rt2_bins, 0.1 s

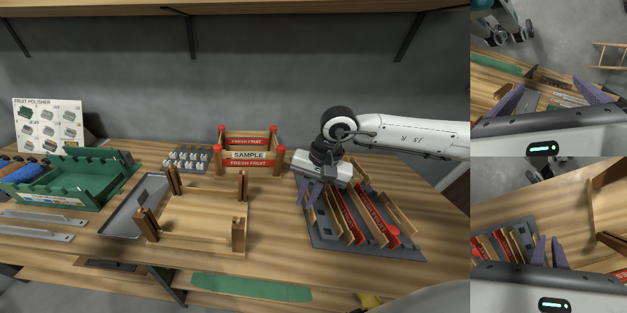R 361 -327 127, 0 0 -100, 77 63 0, 16. L 381 381 297, 0 0 -100, 0 100 0, 128. Base. Camera 152 -29 526, 75 -27 -60, -34 -94 0

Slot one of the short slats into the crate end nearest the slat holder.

0 125 111 122 128 128 142 223 128 128 128 128 128 128 0 128 128 128
